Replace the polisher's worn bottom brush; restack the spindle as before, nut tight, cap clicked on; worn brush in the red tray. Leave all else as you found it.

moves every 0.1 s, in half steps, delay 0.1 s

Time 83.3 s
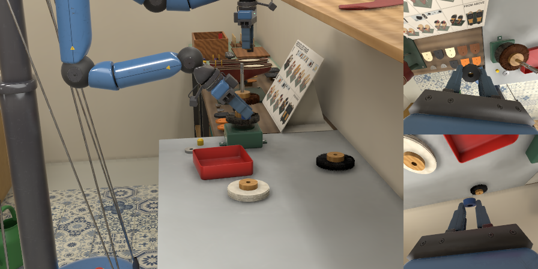C517 R532617662571570498504499600025e411579669 L539586781500600500472500404038e460540776

R499550404498526500500
R499550404498526500500
R497546410500526502500
R497546420500526502500
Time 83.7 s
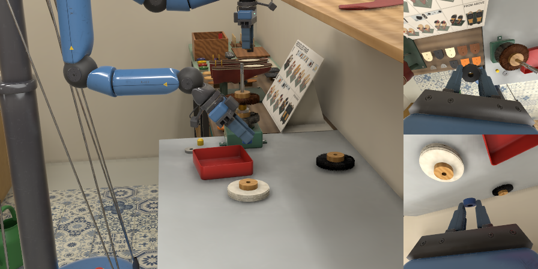C517 R532628641569571484523500597025e414579669 L539586781500600500472500404038e460540776

R500554437498518500500
R499562453498508500500
R499566473500504500500
R498566489
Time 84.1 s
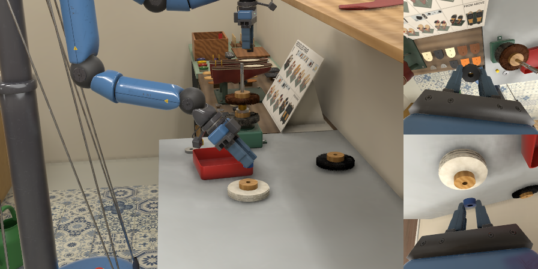C517 R531642630567571478532500595025e419579667 L539586781500600500472500404038e460540776

R501548496
R500526500
R500510502
hold
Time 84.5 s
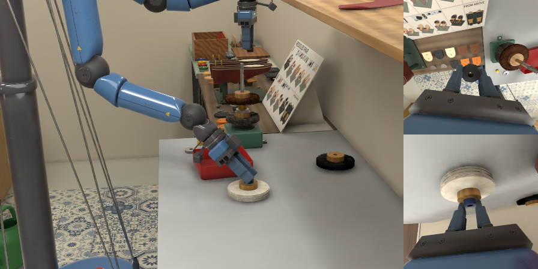C517 R531649630567570477532500595025e421579667 L539586781500600500472500404038e460540776

hold
R500500500500500500519
hold
hold
hold
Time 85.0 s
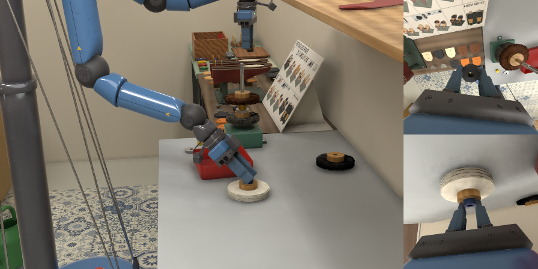C517 R531649630567570477532500595028e421579667 L539586781500600500472500404038e460540776

hold
hold
R498490500
R496476501
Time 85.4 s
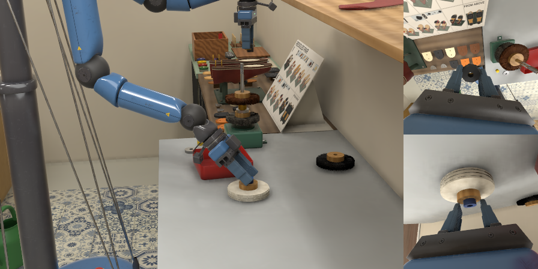C517 R531649630567571477532500595044e421579667 L539586781500600500472500404038e460540776

R492460509
R488442518
R488442530500496500526
R490460543500488500500
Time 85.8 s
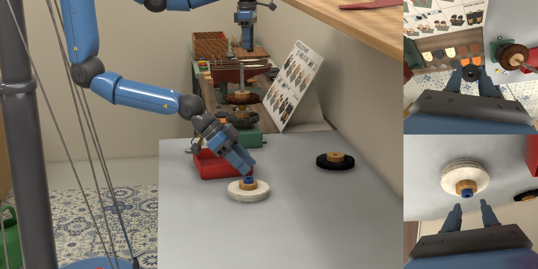C517 R530639633567570478532500595044e415579669 L539586781500600500472500404038e460540776

R492472560500480500500
R490474582500476500500
R489472596500474500500
R488472602500474500500
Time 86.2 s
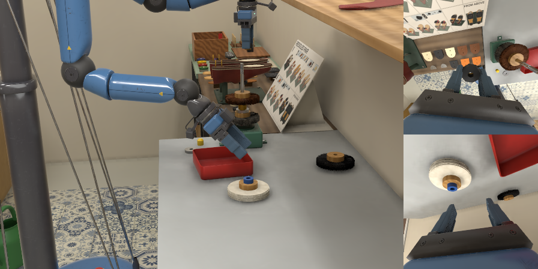C517 R527632648570571488517500599070e408578670 L539586781500600500472500404038e460540776

R486472603500474498500
R486472601502474498500
R486472601502474500500
R488470602500474500500
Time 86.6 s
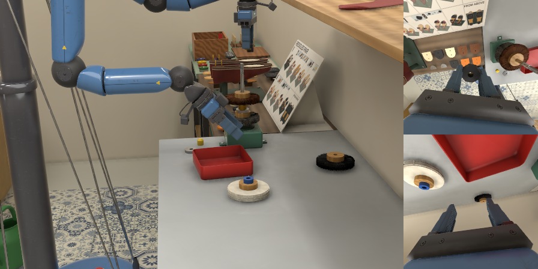C517 R525626671571570502497500600070e403578668 L539586781500600500472500404038e460540776

R488472604500474500500
R486472603502472500500
R486470603502472500500
R486470601500474500500
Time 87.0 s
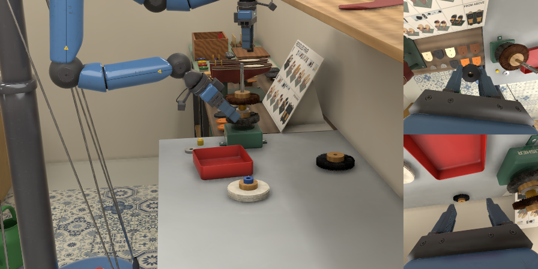C517 R522620693569571516477500597070e404578665 L539586781500600500472500404038e460540776

R486472603500474500500
R486472603502474500500
R488474593502474500500
R494480580502474500500
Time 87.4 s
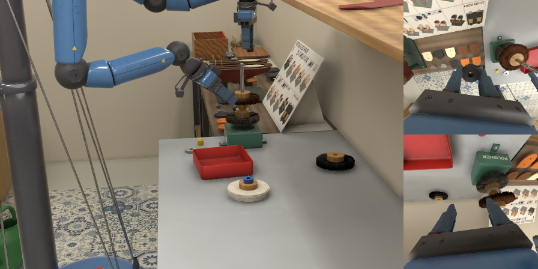C517 R519613716565571529459500591070e410578665 L539586781500600500472500404038e460540776

R511492569502480500500
R534502566
R550512557500498500500
R556518546
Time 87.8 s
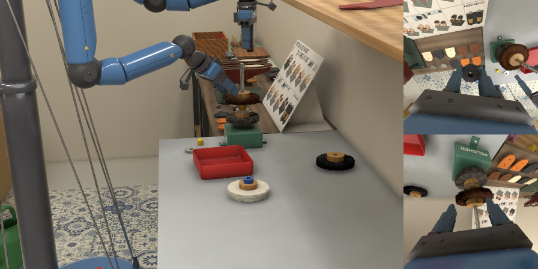C517 R524612731561570536449500586070e421579671 L539586781500600500472500404038e460540776

R549516532
R531510518
R515504509
R504500503
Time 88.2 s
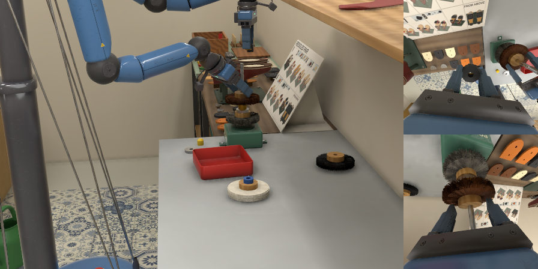C517 R533616737561571536449500586070e429578676 L539586781500600500472500404038e460540776

hold
R498500500500500500460
R500500500500500500460
R500500500500500500460
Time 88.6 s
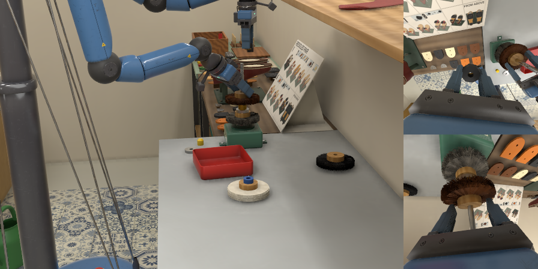C517 R533616738561570536449500586070e429578676 L539586781500600500472500404038e460540776

R500498500500500500460
R500498500500500500460
R500498500500500500490
R498498500500500500490
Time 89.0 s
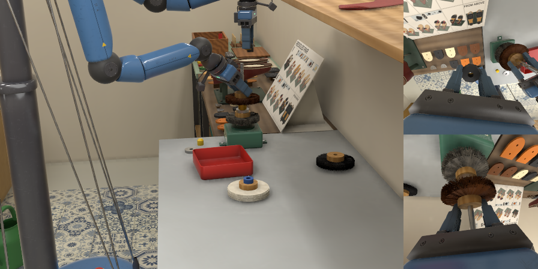C517 R533616738561571536449500586047e429578676 L539586781500600500472500404038e460540776

R498498500500500500490
hold
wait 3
R500484500
R500464500
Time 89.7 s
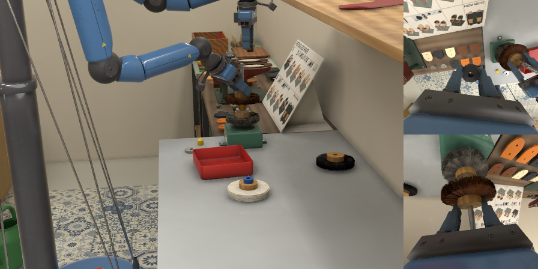C517 R533614738561571536449500586047e429578676 L539586781500600500472500404038e460540776

R500438500
R500418500
R498408500
R500406500
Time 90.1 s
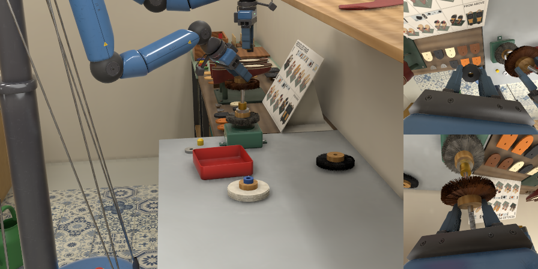C517 R533598738561571536449500586047e431577677 L539586781500600500472500404038e460540776

R500406500
R500410498
R505430487
R512454472
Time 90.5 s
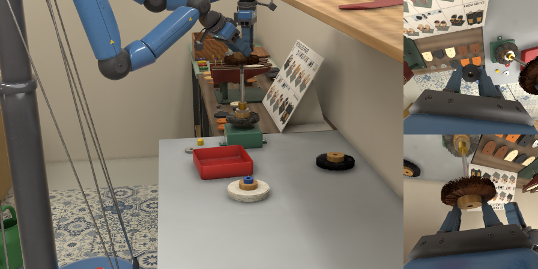C517 R534579736561571536449500586047e437576680 L539586781500600500472500404038e460540776

R521478445
R530498420
R532516412500502500500
R531530414500506500500
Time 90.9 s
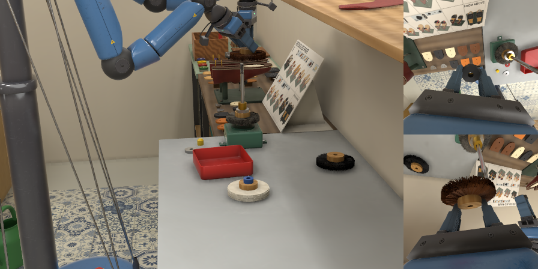C517 R539578721561571536449500586047e438576676 L539586781500600500472500404038e460540776

R530546418500514498500
R527558424500522498500
R527564426498524500500
R527568424498524500500
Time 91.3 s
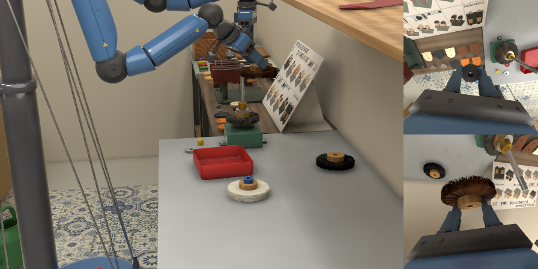C517 R546590703565570528461500592047e434577672 L539586781500600500472500404038e460540776

R527568424500524500500
R527568424500522500500
R527568424500522500500
R525568425500522500500
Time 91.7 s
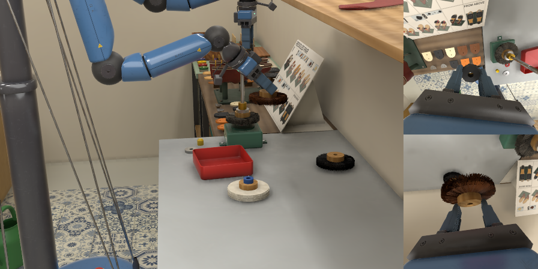C517 R552606686569571516478499598047e433577670 L539586781500600500472500404038e460540776

R527568426498522500500
R527566424498522500500
R527566424500522500500
R525568425500522500500
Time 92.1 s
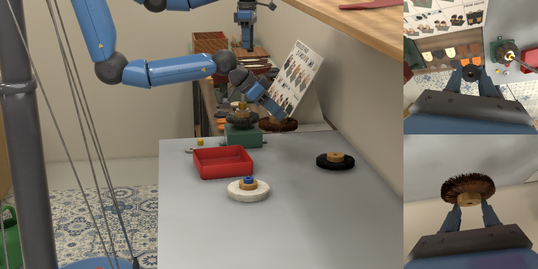C517 R558622669571571504494500600047e436577668 L539586781500600500472500404038e460540776

R524566429500524500500
R523566435500524500500
R518568449498516500500
R514574462498508500500
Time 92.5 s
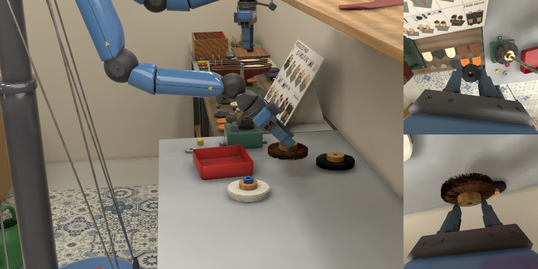C517 R563637655570571493510500600047e444574666 L539586781500600500472500404038e460540776

R506572479
R502564492
R500544500
R500524502
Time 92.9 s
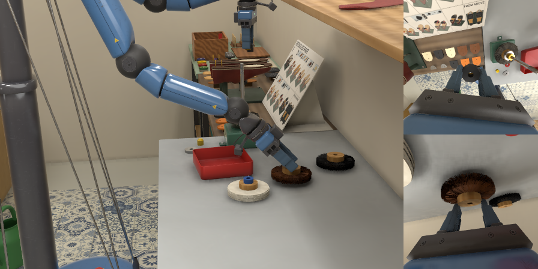C517 R564651652571570492511500599047e452571664 L539586781500600500472500404038e460540776

R498512502
hold
hold
hold
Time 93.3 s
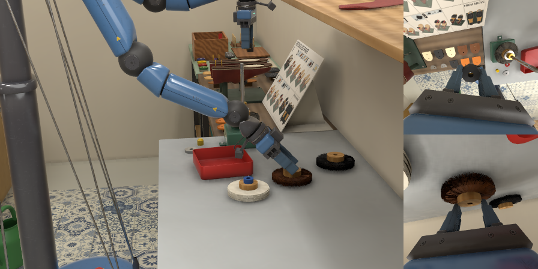C517 R564651652571569492511500599047e453571664 L539586781500600500472500404038e460540776

R502502498500500500500
hold
hold
hold
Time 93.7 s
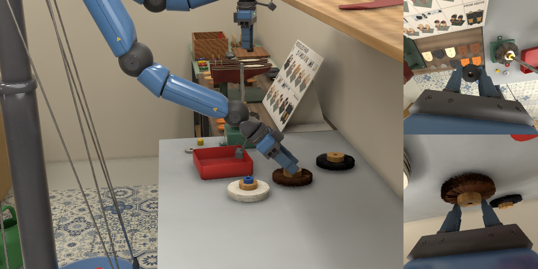C517 R564651651572569492511500599047e453571664 L539586781500600500472500404038e460540776

hold
R500500500
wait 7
R500500500500500500521
hold
hold
hold
hold
hold
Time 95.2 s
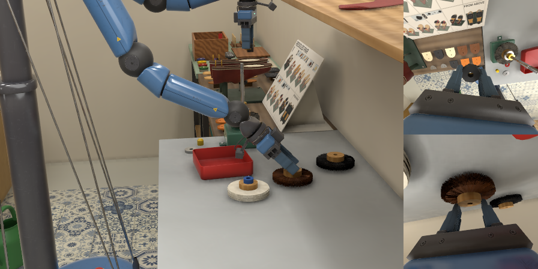C517 R564651651572569492511500599057e453571664 L539586781500600500472500404038e460540776

hold
hold
hold
R494490501502500502500
R489480502
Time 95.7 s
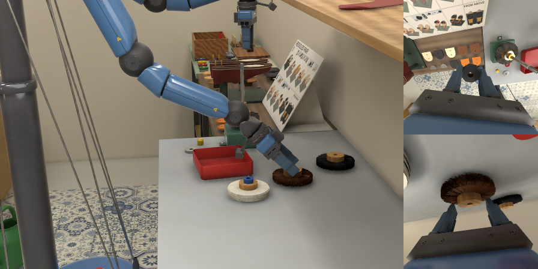C517 R564651652571570492511500599068e452571664 L539586781500600500472500404038e460540776

R484462509500500502500
R478442520500500500478
R468446539500492500500
R462462560500482500500
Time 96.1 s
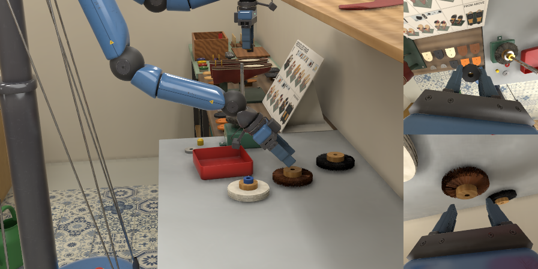C517 R560641655571570493510500599068e441575666 L539586781500600500472500404038e460540776

R454474577500478500500
R450476588500478500500
R447476592500478500500
R445476593500476498500
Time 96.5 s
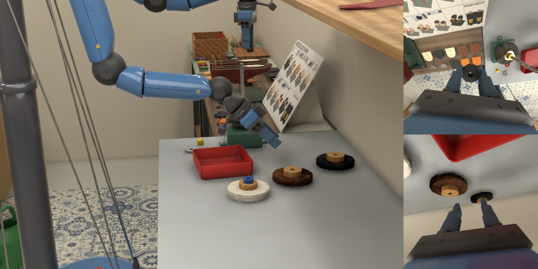C517 R550635673571571504494500600046e428578669 L539586781500600500472500404038e460540776

R445476593500476498500
R445476593502476500500
R445476593502476500500
R447476593500476500500
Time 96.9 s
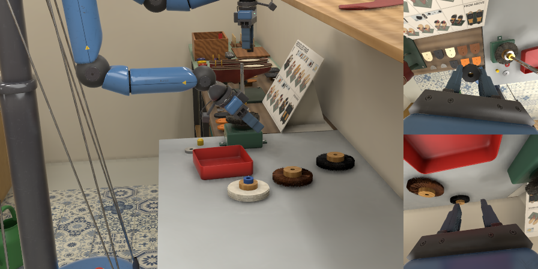C517 R538630693569570517477500597046e418579669 L539586781500600500472500404038e460540776

R445478593500478500500
R445478593502478500500
R449476592502474500500
R454480587500474500500
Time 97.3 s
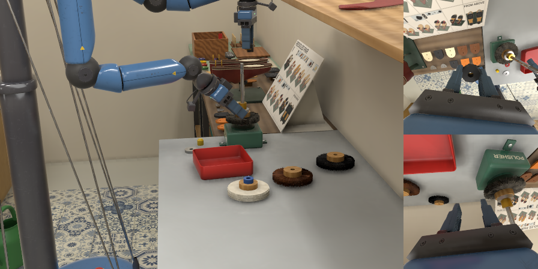C517 R526624714565570528460500592046e413579667 L539586781500600500472500404038e460540776

R478490581500480500500
R510502573
R539514559
R556520546502498500500
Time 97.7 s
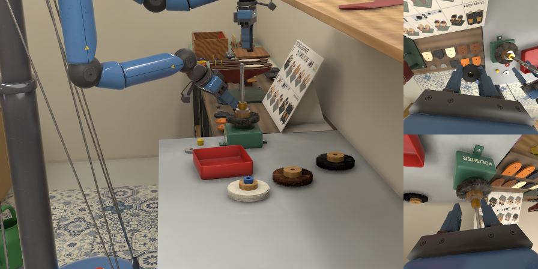C517 R524623731562571535450500587046e421579671 L539586781500600500472500404038e460540776

R551518532
R531512518
R513504509
R504498503
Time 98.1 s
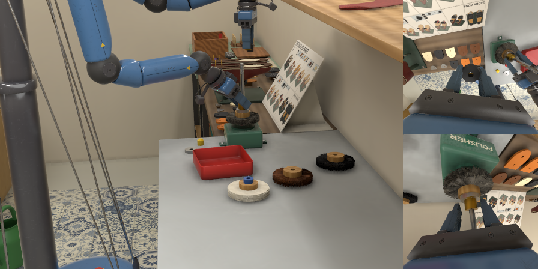C517 R533627737561571536449500586046e429578676 L540586781500600500472500404038e460540776

hold
R498500500500500500460
R500500500500500500460
R500500500500500500460
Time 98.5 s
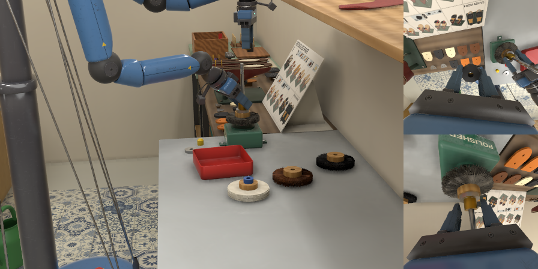C517 R533627737561570536449500586046e429578676 L539586781500600500472500404038e460540776

R500500500500500500461
hold
hold
hold
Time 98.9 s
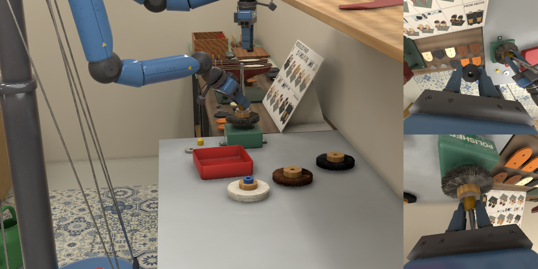C517 R534627738561570536449500586025e429578676 L539586781500600500472500404038e460540776

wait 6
R498500502
hold
hold
R500484500
R500464500
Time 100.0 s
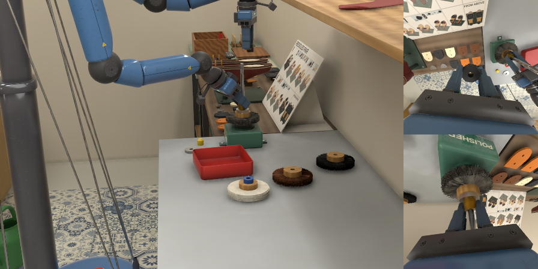C517 R533627738561570536449500586025e429578676 L539586781500600500472500404038e460540776

R500436500
R500416500
R500406500
R500404500
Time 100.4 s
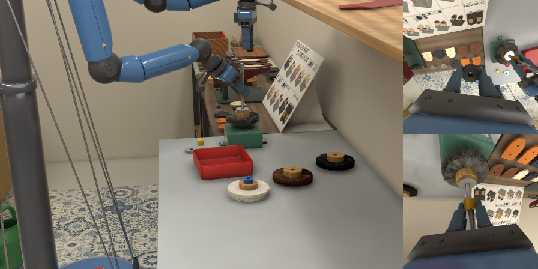C517 R533612738561570536449500586025e429578676 L539586781500600500472500404038e460540776

R502404500
R502406500
R500412498
R502424492
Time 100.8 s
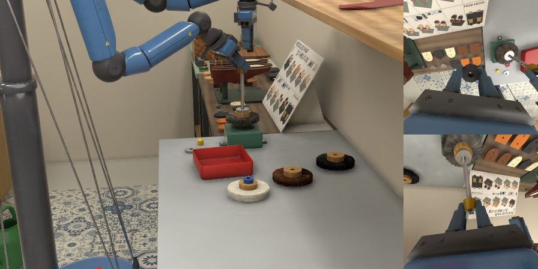C517 R534591738561570536449500586025e433577678 L539586781500600500472500404038e460540776

R509454475
R517488454
R525514438500504500500
R528528428500510500500
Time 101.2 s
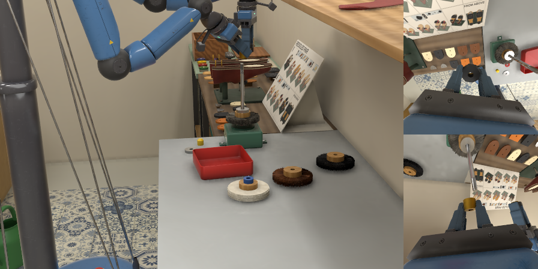C517 R536583730561570536450500586025e435576677 L539586781500600500472500404038e460540776

R530542422500516500500
R530550418498522500500
R531554416498522500500
R531556414500522498500
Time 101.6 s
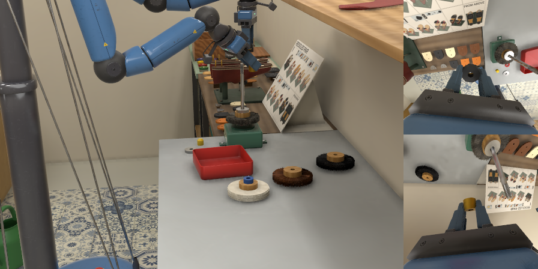C517 R543593713565571527461500592025e432577673 L539586781500600500472500404038e460540776

R531556414500522498500
R531554414500522500500
R531556414500520500500
R531556414498520500500
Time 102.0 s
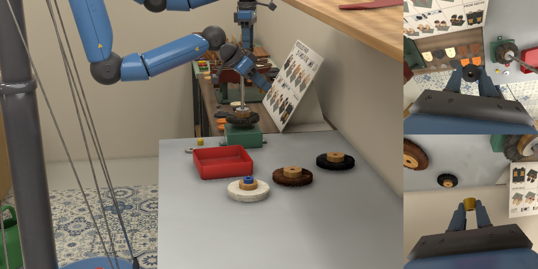C517 R550606693569571517477499597025e432577670 L539586781500600500472500404038e460540776

R529554416498522500500
R529554416500522500500
R531554414500520500500
R531556414500522500500
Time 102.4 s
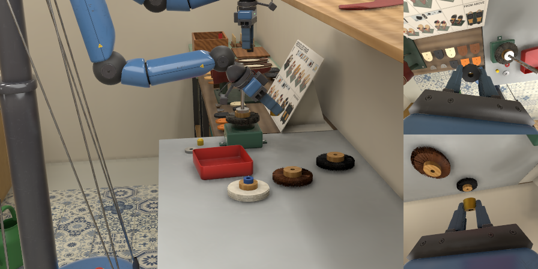C517 R556619674571571506492500600025e436577668 L539586781500600500472500404038e460540776

R530554418500524500500
R525556423498522500500
R520562439498516500500
R516566458500510500500
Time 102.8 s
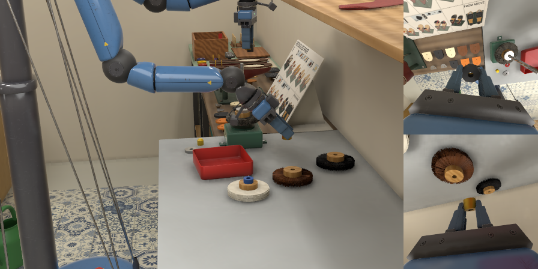C517 R563632656571571494508500600025e444575666 L539586781500600500472500404038e460540776

R509568475
R502564490
R500546498
R500526500
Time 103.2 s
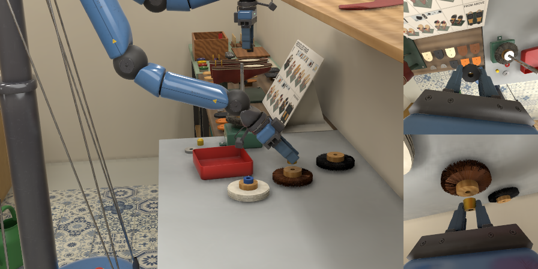C517 R564647652570571492511500599025e451572664 L539586781500600500472500404038e460540776

R498512502
hold
hold
hold
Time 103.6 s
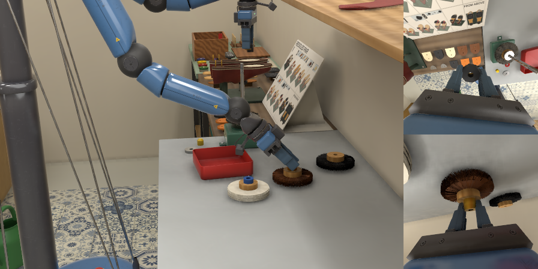C517 R564649652570571492511500599025e452571664 L539586781500600500472500404038e460540776

R500500500500500500519
hold
hold
hold
hold
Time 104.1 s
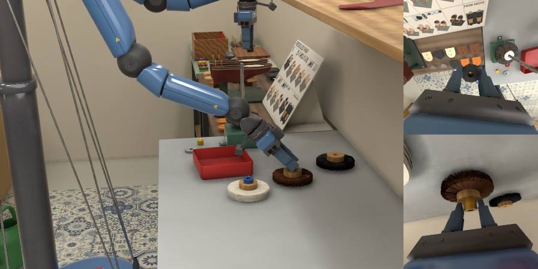C517 R564649652570571492511500599044e452571664 L539586781500600500472500404038e460540776

hold
R500496500
R496484499
R491466502
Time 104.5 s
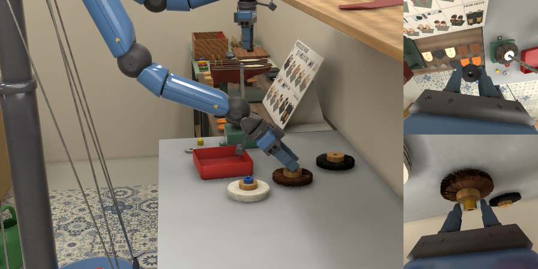C517 R564648652570571492511500599044e451572664 L539586781500600500472500404038e460540776

R486448511
R477442526500498500526
R467456544500490500500
R461474562500482500500
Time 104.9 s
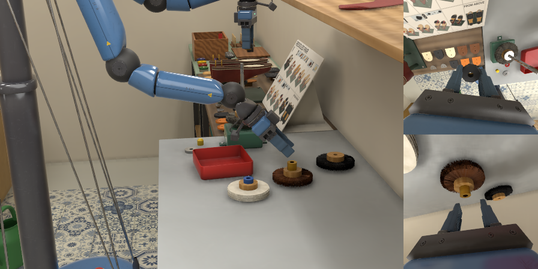C517 R559637658570571494508500600044e440576666 L539586781500600500472500404038e460540776

R454484577500478500500
R448488590500476498500
R445488593500476498500
R443486595500476500500
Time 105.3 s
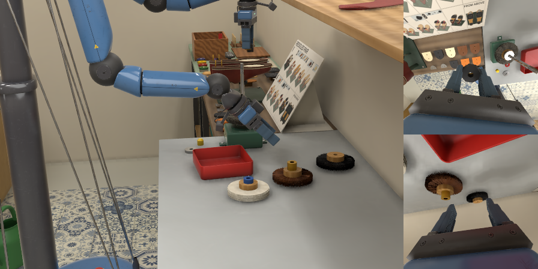C517 R548634676571570506491500600070e428578669 L539586781500600500472500404038e460540776

R443486595500476500500
R445486593502476500500
R445488593502476500500
R443488595500476500500
